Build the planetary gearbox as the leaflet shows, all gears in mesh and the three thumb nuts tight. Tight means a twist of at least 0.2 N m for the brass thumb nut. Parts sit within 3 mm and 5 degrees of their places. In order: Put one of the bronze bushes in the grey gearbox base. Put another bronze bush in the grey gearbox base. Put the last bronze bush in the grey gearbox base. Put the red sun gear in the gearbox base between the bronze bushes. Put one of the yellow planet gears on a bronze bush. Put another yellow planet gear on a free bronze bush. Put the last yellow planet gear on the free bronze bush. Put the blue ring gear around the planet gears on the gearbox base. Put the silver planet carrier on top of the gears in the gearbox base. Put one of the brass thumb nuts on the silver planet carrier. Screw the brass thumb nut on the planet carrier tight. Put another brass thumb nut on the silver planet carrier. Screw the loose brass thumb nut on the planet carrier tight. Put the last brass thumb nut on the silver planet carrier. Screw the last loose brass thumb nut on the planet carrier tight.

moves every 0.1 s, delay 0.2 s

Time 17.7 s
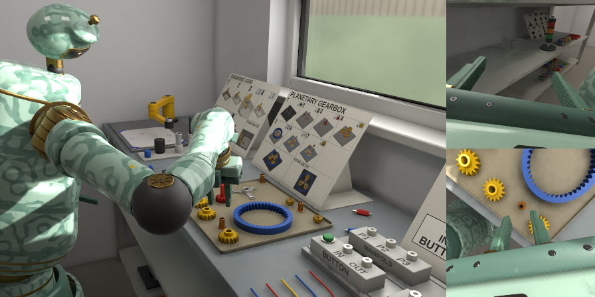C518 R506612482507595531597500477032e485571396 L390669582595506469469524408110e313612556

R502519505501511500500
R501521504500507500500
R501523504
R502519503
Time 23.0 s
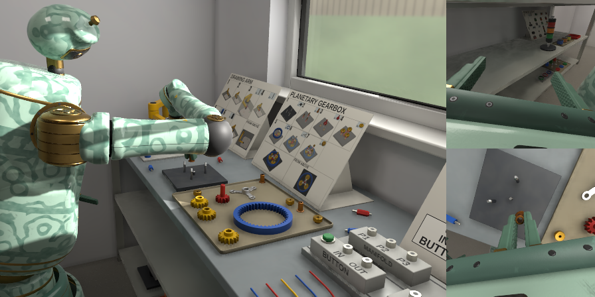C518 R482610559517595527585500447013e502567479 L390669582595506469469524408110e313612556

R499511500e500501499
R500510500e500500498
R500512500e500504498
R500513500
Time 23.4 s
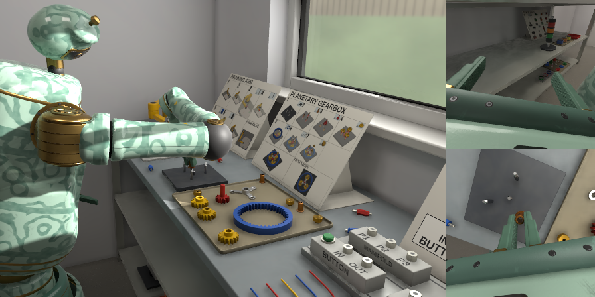C518 R482615560517595527585500447013e502569479 L390669582595506469469524408110e313612556

R499514500
R499514499
R499512499
R500510499
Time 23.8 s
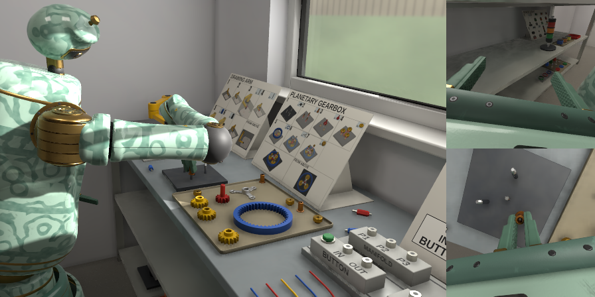C518 R482621560517595527585500447013e501572478 L390669582595506469469524408110e313612556

hold
hold
R499501500500500500500
hold
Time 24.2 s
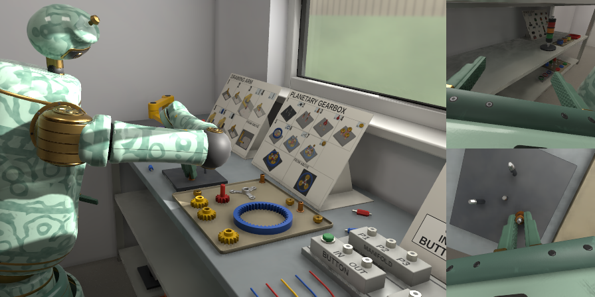C518 R482625560517595527585500448013e501574478 L390669582595506469469524408110e313612556

R499501499500500500514
R499500499500500500511
R500498500
hold
hold
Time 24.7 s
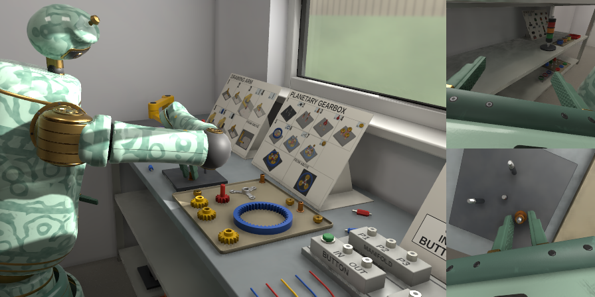C518 R482625559517595527585500447024e501575478 L390669582595506469469524408110e313612556

hold
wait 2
R500489500
R500477500
R505463500
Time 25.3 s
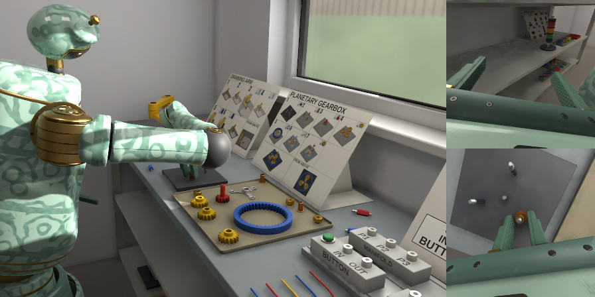C518 R482625560517595527585500447024e501574478 L390669582595506469469524408110e313612556

R513457500500500500508
R530466500500502500500
R546483499501504500500
R556496499501505499500
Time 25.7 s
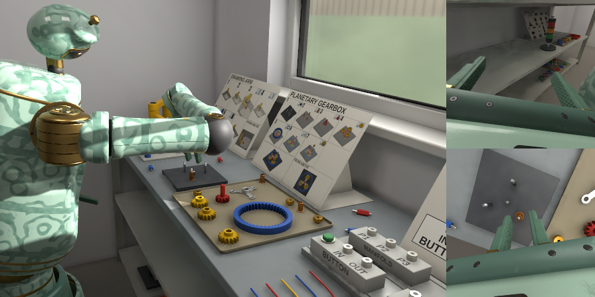C518 R486610560517595528585500447032e502566478 L390669582595506469469524408110e313612556

R558501499501504499500
R558502499501504499500
R557503499502504499500
R556503499502505498500
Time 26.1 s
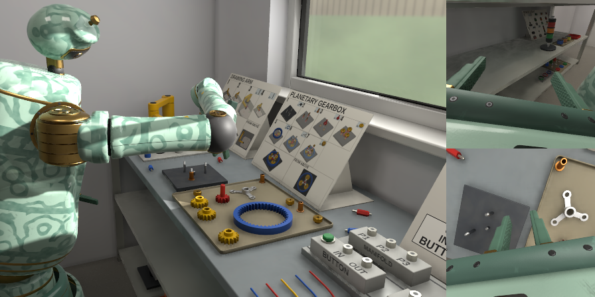C518 R509608560519594527582500442032e504563473 L390669582595506469469524408110e313612556

R553503499501504498500
R542503499501503498500
R528502499
R514501500
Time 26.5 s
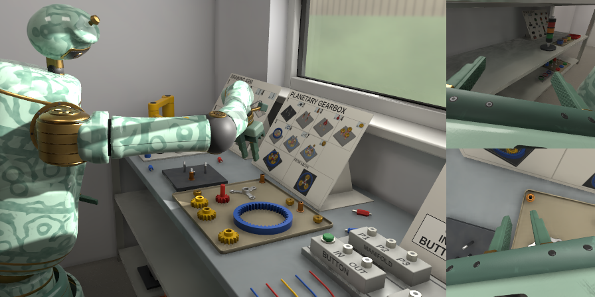C518 R531609560522594527578500438032e504564474 L390669582595506469469524408110e313612556

R505500500500501499500
hold
hold
R500506501
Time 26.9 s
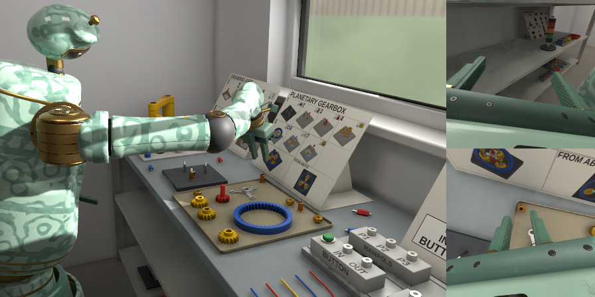C518 R537610560523593528577500436032e503564476 L390669582595506469469524408110e313612556

R501514503
R502523504
R503527504
R502526503501500499500
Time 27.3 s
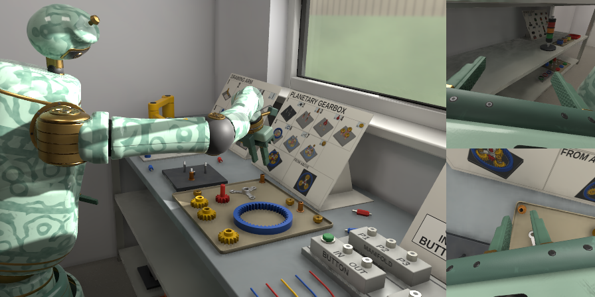C518 R537614561523593528577500436032e503566476 L390669582595506469469524408110e313612556

R502521503
R502516503
R501512502500500500500
R501506500
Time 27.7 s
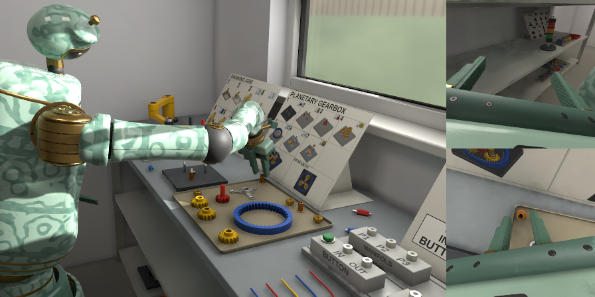C518 R538624562524593528577500436032e502571478 L390669582595506469469524408110e313612556

R500502499
hold
hold
hold
hold
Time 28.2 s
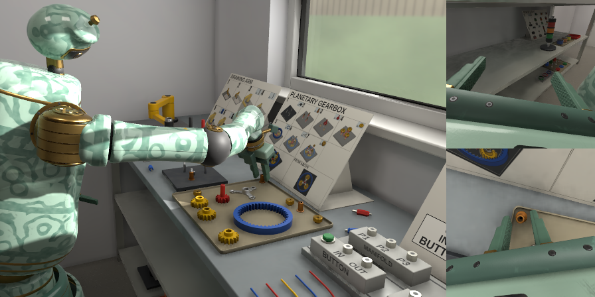C518 R538627563524593528577500436032e501573479 L390669582595506469469524408110e313612556

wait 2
R500498500
hold
R499499500
hold
R500500499500500500468
hold
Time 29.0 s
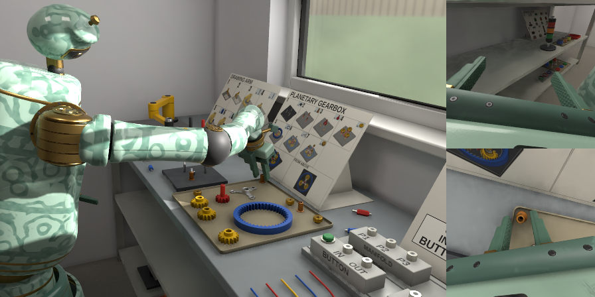C518 R538626563524593528577500436032e501573479 L390669582595506469469524408110e313612556

hold
hold
R499495500
R499488500
R499477500
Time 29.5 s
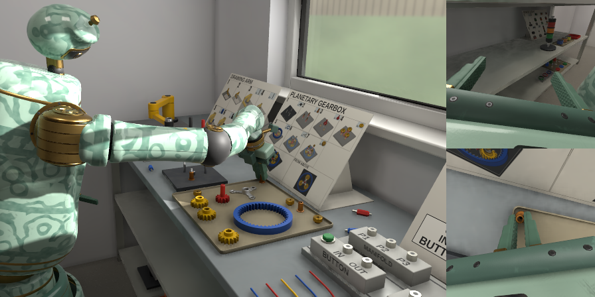C518 R538626563524593528577500436013e501573479 L390669582595506469469524408110e313612556

R500466500e502485500
R494461502
R485465504
R480475505
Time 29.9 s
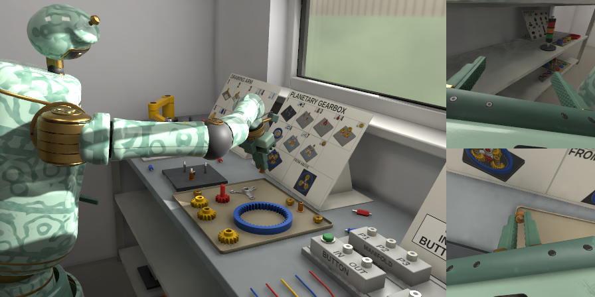C518 R538618563524593528577500436013e502569479 L390669582595506469469524408110e313612556

R481488505
R486496503
hold
R498499500
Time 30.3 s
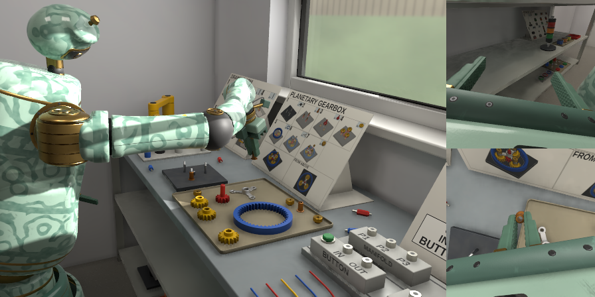C518 R531607565524593528577500436013e502563479 L390669582595506469469524408110e313612556

hold
hold
R491499502500499500500
R480499505500497500500
R465499509500495500500
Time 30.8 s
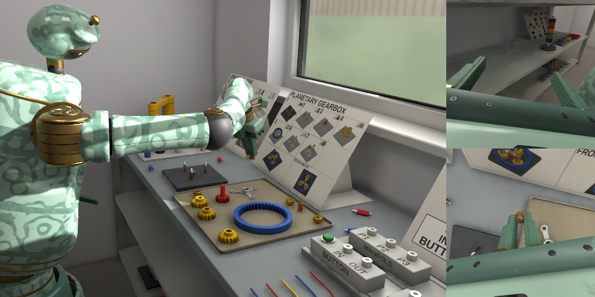C518 R530607565524593528577500436013e502563479 L390669582595506469469524408110e313612556

R455500512500494501500
R449500514500493501500
R448500514500493501500
R449500513500493501500
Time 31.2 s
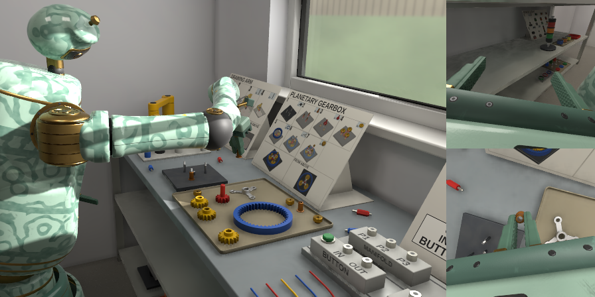C518 R517607568522593530581500441013e502563480 L390669582595506469469524408110e313612556

R455502511500493501500
R469508508
R484513504500498500500
R495510501
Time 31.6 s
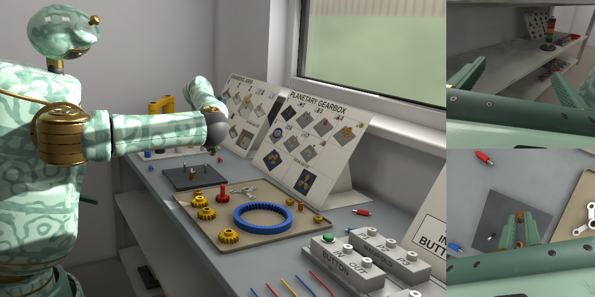C518 R498607573518593531586501448013e499564485 L390669582595506469469524408110e313612556

hold
hold
hold
R500504499
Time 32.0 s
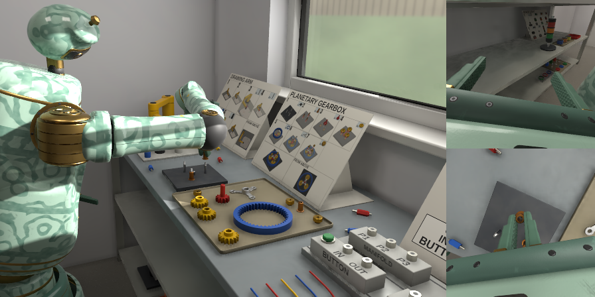C518 R492611574517593532587501451013e499566486 L390669582595506469469524408110e313612556

R500508498
R500511499
R500511499
R500511500500500499500
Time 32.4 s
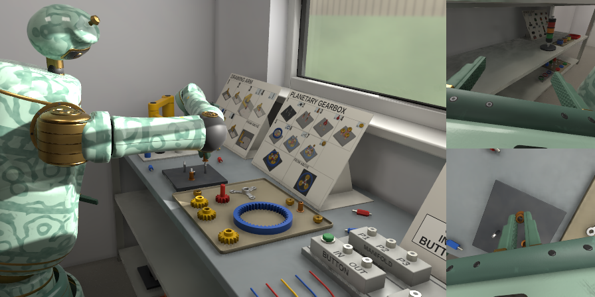C518 R492613574517593532587501451013e499567486 L390669582595506469469524408110e313612556

R500512499
R499514499
R500515499
R500512500
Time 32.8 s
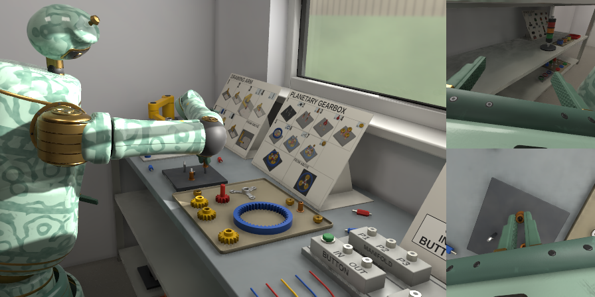C518 R492619574518593532587500451013e498570486 L390669582595506469469524408110e313612556

R500509500
R500505499
hold
hold
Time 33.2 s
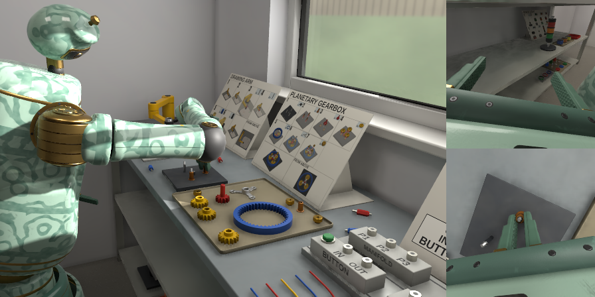C518 R492624574518593532587500451013e498573485 L390669582595506469469524408110e313612556

R500498500500500500514
R500498500500500500511
hold
hold
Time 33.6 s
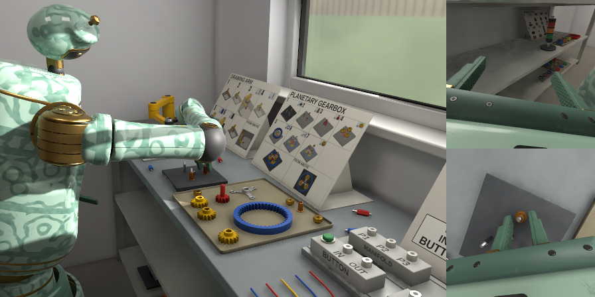C518 R492624574518593532587500451027e498573485 L390669582595506469469524408110e313612556

hold
hold
R499489499
R500477499e502490500
R505463495
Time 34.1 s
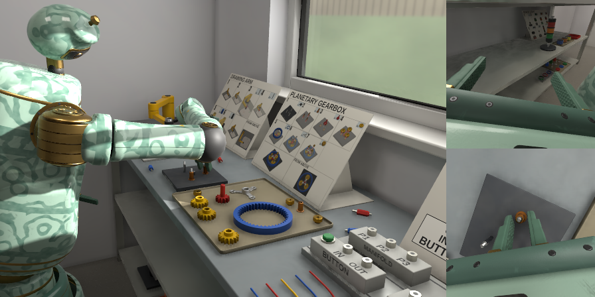C518 R492623574518593532587500451024e498573485 L390669582595506469469524408110e313612556

R511459489500501500508
R522468477500504501500
R532485466499507501500
R539497460499508501500
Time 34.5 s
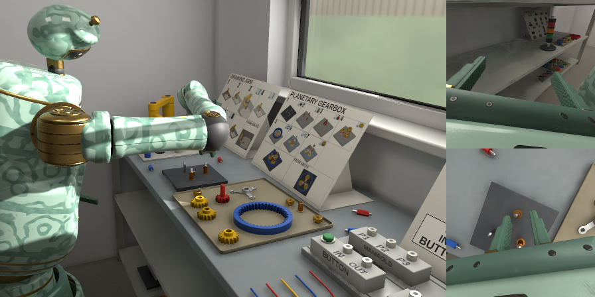C518 R495610572518593532587500450031e500566483 L390669582595506469469524408110e313612556

R541501459499508500500
R540503459499508500500
R540503458499508501500
R540503458499508501500
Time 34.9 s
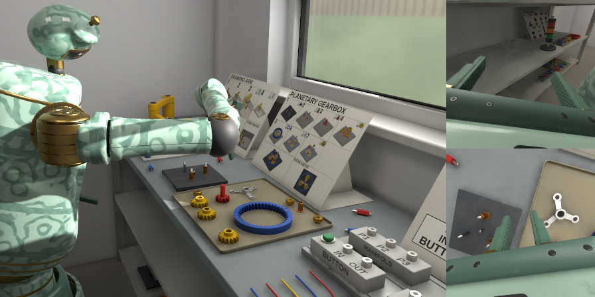C518 R512607555521593529580500440032e505564469 L390669582595506469469524408110e313612556

R540502458499508500500
R540502459499508500500
R541503459500508500500
R541503458500508500500
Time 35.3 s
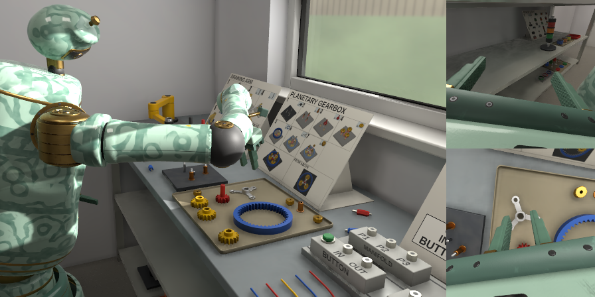C518 R529608538523594526573500432032e508564454 L390669582595506469469524408110e313612556

R540502458499507499500
R538502460499507499500
R536502463500507500500
R529502470500506500500
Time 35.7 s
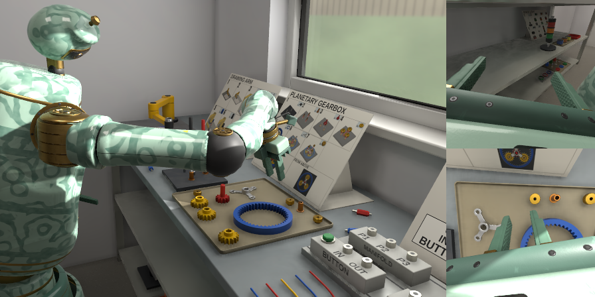C518 R544610523526594523566500425032e507565442 L390669582595506469469524408110e313612556

R520501479500504499500
R509500490
R503499496
hold
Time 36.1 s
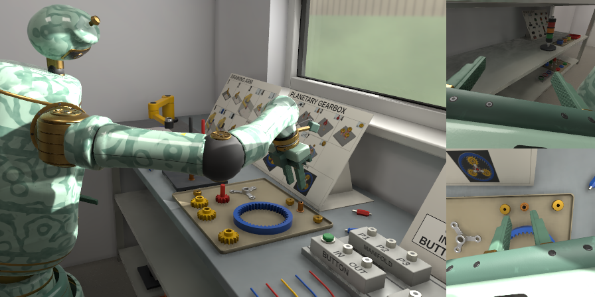C518 R558611510528594521560500420032e506565436 L390669582595506469469524408110e313612556

hold
R501506501
R502514502
R503523502
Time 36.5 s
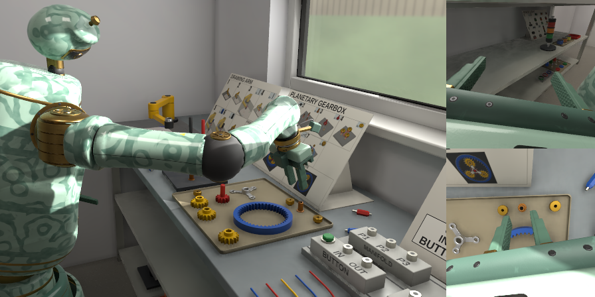C518 R558611510528594521560500420032e506565436 L390669582595506469469524408110e313612556

R504527502
R504526502
R503521503500501500500
R502515502
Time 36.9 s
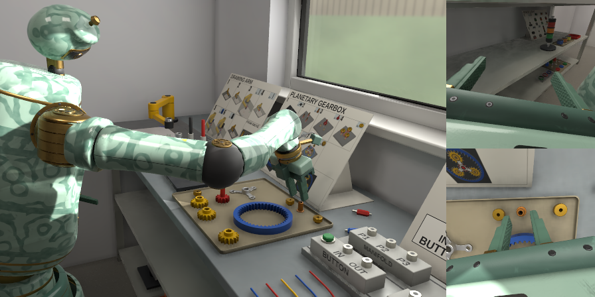C518 R559621511528594521560500420032e506569437 L390669582595506469469524408110e313612556

R502512501500500500500
R501506500
R500502500
hold
